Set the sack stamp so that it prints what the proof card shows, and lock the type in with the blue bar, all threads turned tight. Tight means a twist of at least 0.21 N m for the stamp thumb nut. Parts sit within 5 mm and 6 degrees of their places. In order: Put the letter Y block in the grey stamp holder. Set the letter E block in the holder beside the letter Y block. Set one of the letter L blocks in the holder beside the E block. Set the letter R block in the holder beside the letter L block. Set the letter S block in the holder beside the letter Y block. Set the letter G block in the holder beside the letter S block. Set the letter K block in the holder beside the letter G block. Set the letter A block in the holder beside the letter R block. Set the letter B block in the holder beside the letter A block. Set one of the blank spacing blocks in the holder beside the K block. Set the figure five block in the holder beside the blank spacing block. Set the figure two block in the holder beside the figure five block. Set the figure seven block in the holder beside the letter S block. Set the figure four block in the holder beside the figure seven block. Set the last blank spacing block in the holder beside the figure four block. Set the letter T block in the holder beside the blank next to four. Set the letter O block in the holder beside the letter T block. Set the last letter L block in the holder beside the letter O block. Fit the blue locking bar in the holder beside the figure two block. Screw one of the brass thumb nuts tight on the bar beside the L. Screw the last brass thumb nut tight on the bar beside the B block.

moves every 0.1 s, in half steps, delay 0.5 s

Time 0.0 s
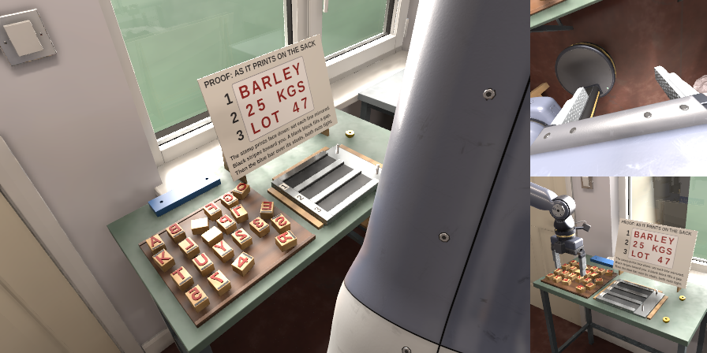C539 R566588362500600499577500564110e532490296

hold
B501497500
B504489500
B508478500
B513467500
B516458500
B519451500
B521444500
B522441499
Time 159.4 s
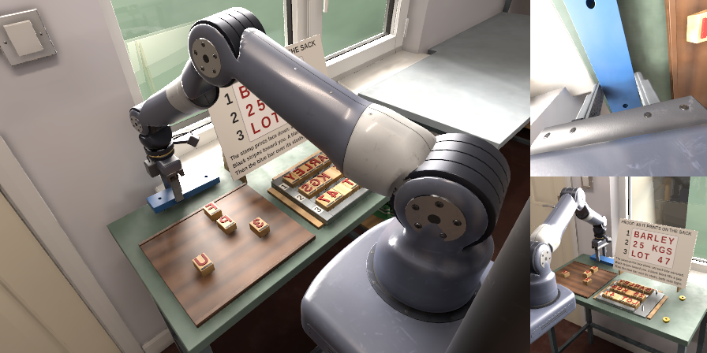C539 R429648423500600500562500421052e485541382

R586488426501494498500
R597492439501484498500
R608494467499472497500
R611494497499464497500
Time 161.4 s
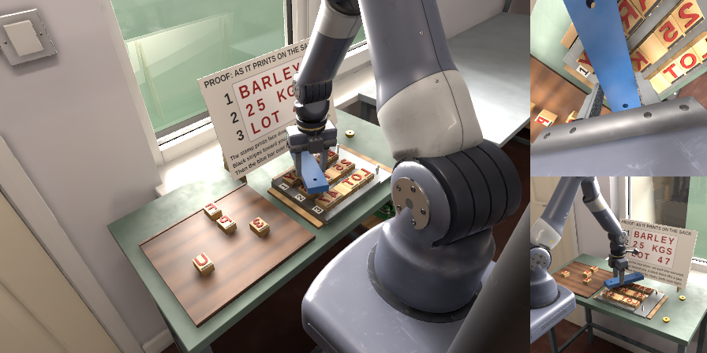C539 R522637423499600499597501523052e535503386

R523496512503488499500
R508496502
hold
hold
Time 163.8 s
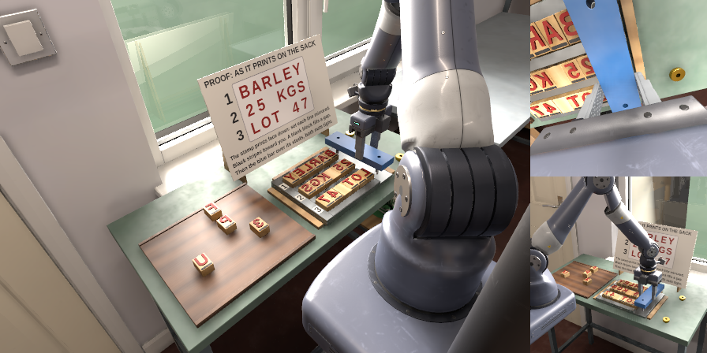C539 R559640442500600500577500564052e557510396

hold
R501506498
R501516498
R501518498
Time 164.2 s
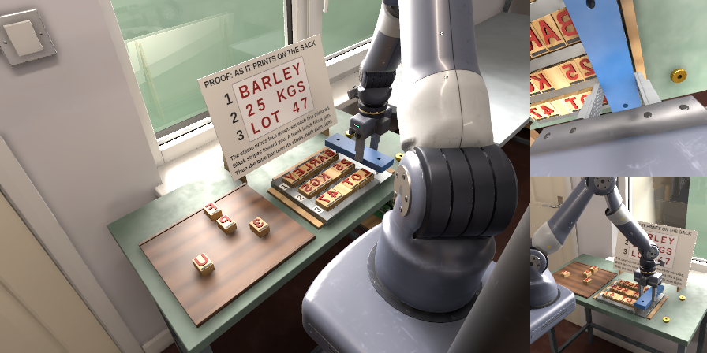C539 R559641442500600500577500564052e557511397

R501512498
R501508498
R501508498
R501508498
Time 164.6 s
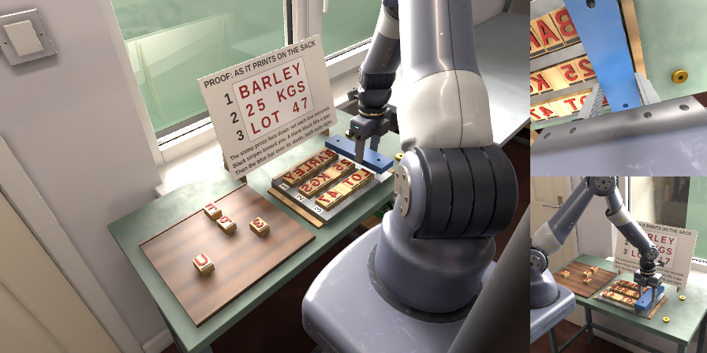C539 R559643442500600500577500564052e557511397

R501508498
R501504498
R501500498
R501500498
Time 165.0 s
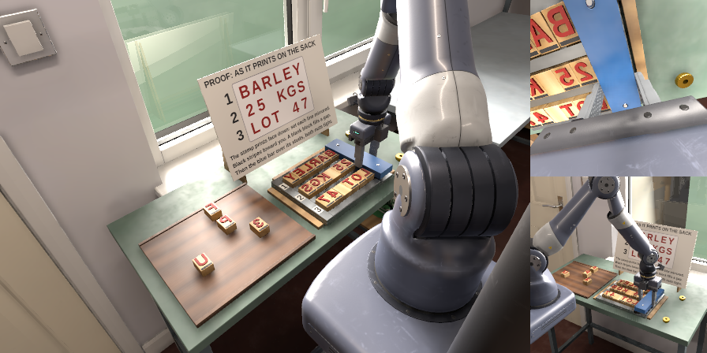C539 R559646442500600500577500564052e557514400

hold
hold
hold
R501500498499500497510
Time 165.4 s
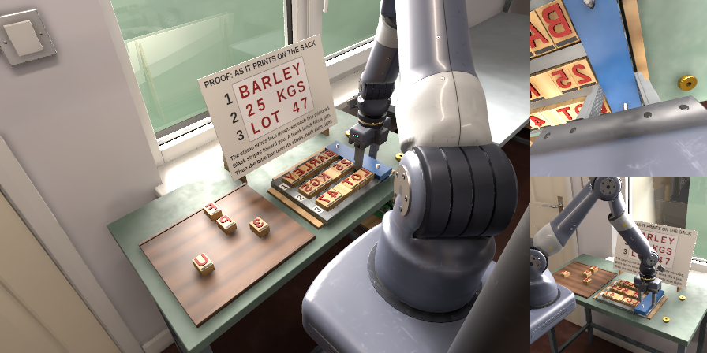C539 R559648442499600501577500564052e558515401

hold
hold
hold
hold
hold
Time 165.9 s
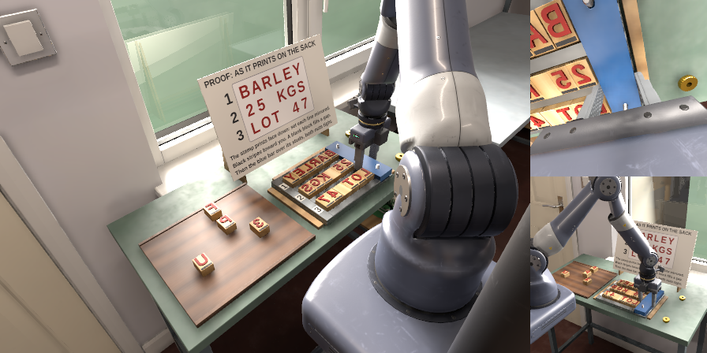C539 R559649442499600501577500564054e558515401

R498488499
R498476499
R501468498
R501464498
R504464500497494501500
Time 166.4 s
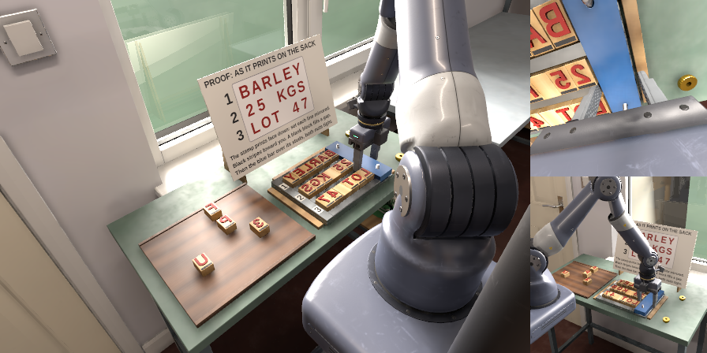C539 R559649442500600500577500564062e557516401

R512466503497482501478
R535476512500452500500
R556488519501420498500
R572502524500400500500
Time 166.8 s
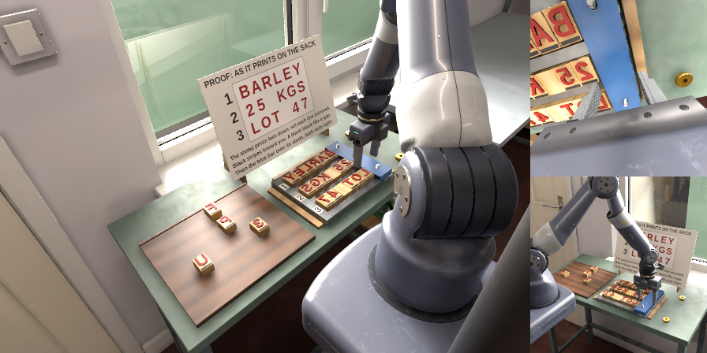C539 R559645442500600500577500564062e557513399

R577512527500394500500
R575528526501412498500
R567538524501438498500
R552532517500468500500
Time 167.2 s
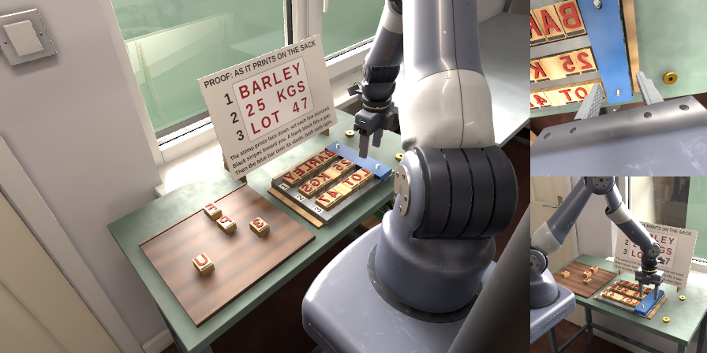C539 R564638444500600500558500581047e561510396

R538518511
R520506505501498498500
hold
hold
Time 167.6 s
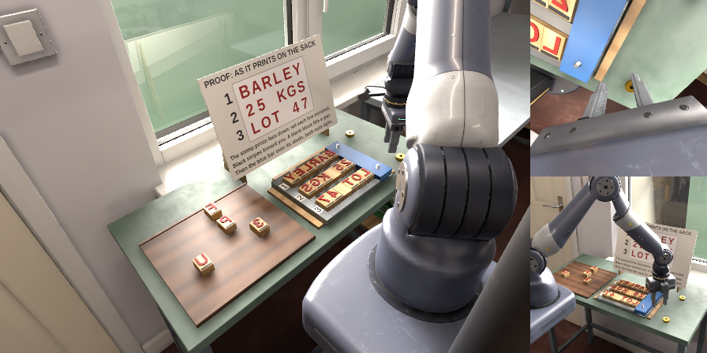C539 R578641449500600500499500600040e568515399

hold
R498514499
R499530497
R499534497
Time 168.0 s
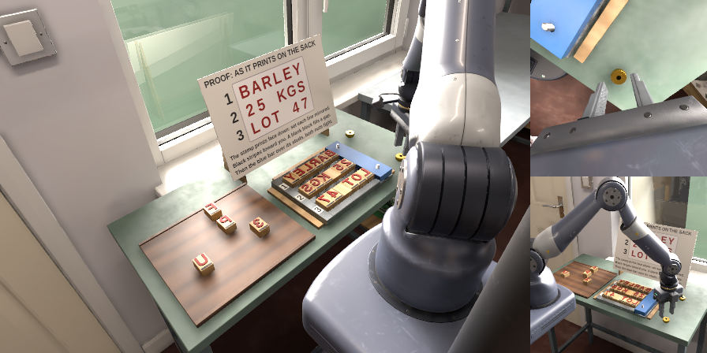C539 R587646452500600499485501599040e573520402

R500528500
R498516499
R498506499
hold
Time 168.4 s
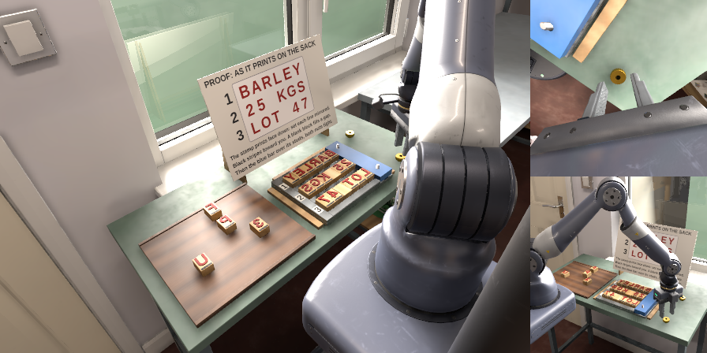C539 R587647452500600500484500599040e573521403

R501500498
R501498498502500501475
hold
hold
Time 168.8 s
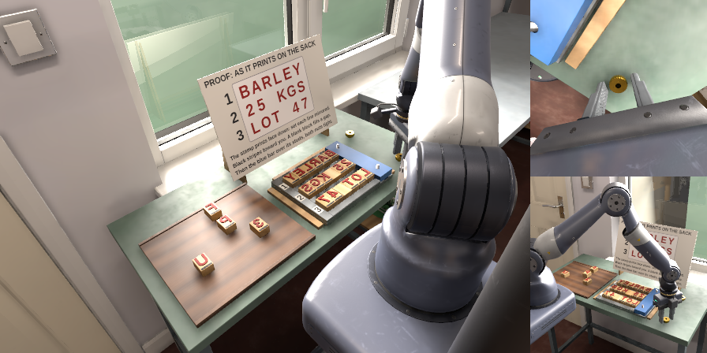C539 R587653452500600500485501599040e574525405

hold
hold
hold
hold
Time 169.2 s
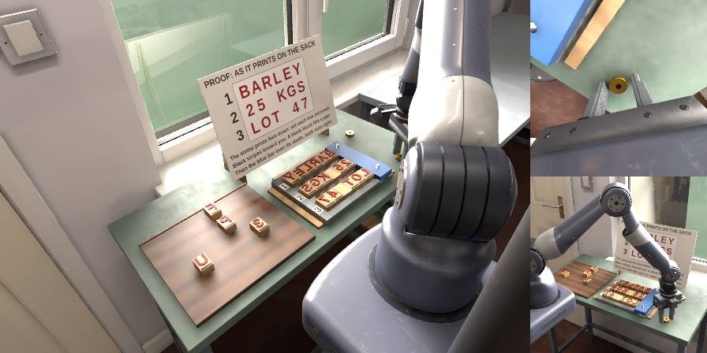C539 R587653452500600500485500599033e574525405

hold
R498474499
R498446496
R493428491500492500500
R481426482500478500500
R455448459500450500500
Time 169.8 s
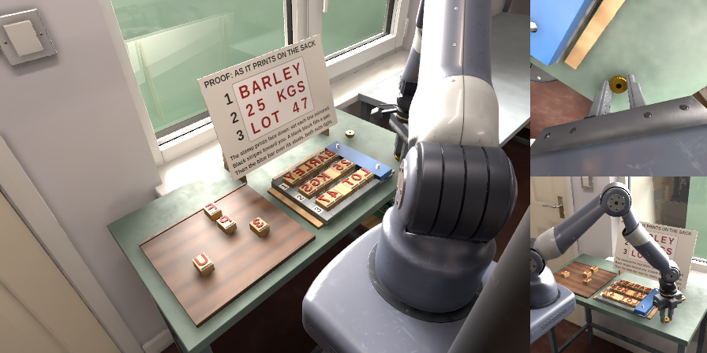C539 R587653452500600500485500599027e574525405

R430474437498424499500
R418494427498410499500
R419506428500410500500
R439512442500430500500
